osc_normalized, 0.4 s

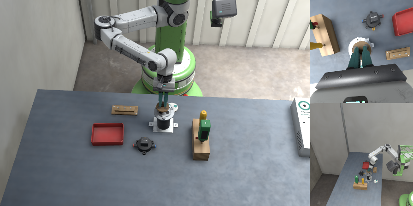R 769 -39 1037, 36 -1 -93, -4 -100 0, 12. Base. Camera 1807 -57 2344, -62 -1 -78, -4 100 2

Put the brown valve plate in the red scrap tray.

[0.135, -0.457, 0.052, -0.003, 0.003, -0.053, 1.00, 0.000, 0.000, 0.000]
